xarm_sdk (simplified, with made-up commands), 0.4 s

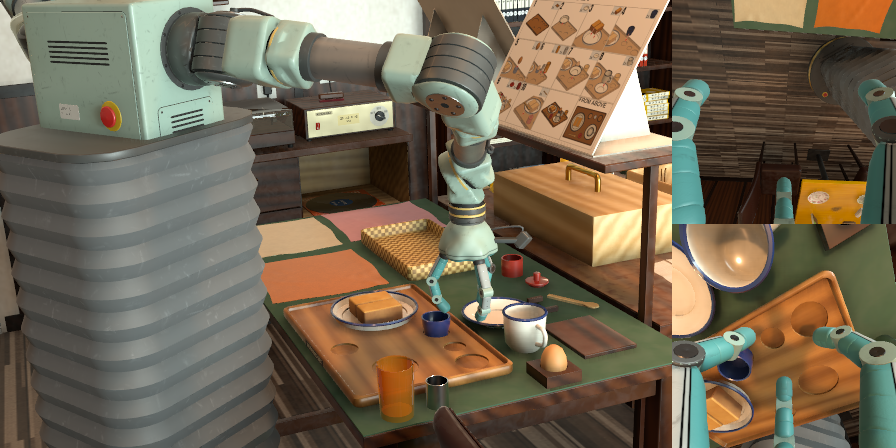R 288 -481 98, 0 0 -100, -100 5 0, 62, tips 0 -39 146, 34 20 146, -34 20 147. L 392 343 484, 0 0 -100, 0 -100 0, 142, tips 0 82 147, 71 -41 147, -71 -41 147. Base. Camera -961 -1205 702, 75 60 -30, 61 -79 -6
right.set_servo_cartesian([288.2, -481.3, 98.2, -179.8, 0.2, -92.9])
right.set_gripper_position(372)
right.move_thumb(0.0, -38.9, 146.1)
right.move_index(33.7, 19.8, 146.2)
right.move_middle(-33.8, 19.7, 146.6)
left.set_servo_cartesian([392.3, 342.6, 483.9, 180.0, 0.1, 0.0])
left.set_gripper_position(850)
left.move_thumb(0.0, 82.0, 146.6)
left.move_index(71.1, -41.1, 146.5)
left.move_middle(-71.1, -41.0, 146.5)
base.move(0.0, 0.0, 0.0)

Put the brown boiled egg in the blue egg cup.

right.set_servo_cartesian([279.1, -565.8, 101.5, -179.9, 0.2, -92.9])
right.set_gripper_position(373)
right.move_thumb(0.0, -39.0, 146.1)
right.move_index(33.6, 19.9, 146.2)
right.move_middle(-33.9, 19.9, 146.5)
left.set_servo_cartesian([392.5, 343.0, 483.7, 180.0, 0.1, 0.0])
